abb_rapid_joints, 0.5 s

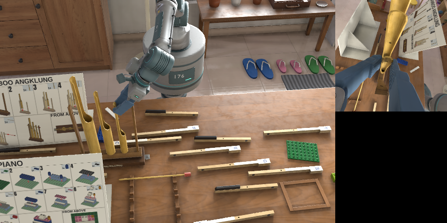R joints 21 43 56 -38 79 -89, 633 -391 1053, -16 -59 -79, -97 26 0, 24. Torso joints 82. Base. Camera 1542 -446 1959, -66 17 -73, 26 96 -1
MoveAbsJ [20.8,43.4,56.3,-38.4,78.7,-88.7], vmax, fine, tool0;
g_MoveTo 24.3;
Set_torso [82.4];
Set_base [0.0,0.0,0.0];

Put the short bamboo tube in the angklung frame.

MoveAbsJ [20.8,43.3,56.7,-38.5,78.5,-88.4], vmax, fine, tool0;
g_MoveTo 39.3;
Set_base [-0.1,0.2,0.0];
